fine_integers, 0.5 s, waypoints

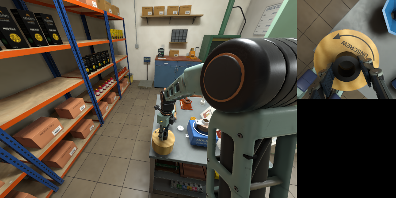R 427 147 930, -1 -1 -100, 90 -44 0, 52. Base. Head 12 33. Camera 8 155 1467, 82 18 -55, 22 -98 0
42729,14674,93033,26589,16659,-177,5224,0,0,0,2170,5796

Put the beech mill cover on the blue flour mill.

44868,10639,103144,23018,21351,-98,4261,-2,-6,0,2169,5795
